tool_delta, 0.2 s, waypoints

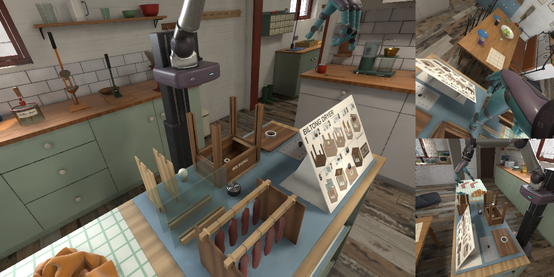R 330 74 611, -13 97 19, 65 23 -73, 82, tips 15 -12 123, 17 106 124, 4 64 113, -14 71 118, -26 84 109. Base. Camera 597, -4 51 86, 100 8 0

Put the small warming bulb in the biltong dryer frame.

R500500500500500500490t500500500i498500500m502479465r503468451l505455452 B500500500
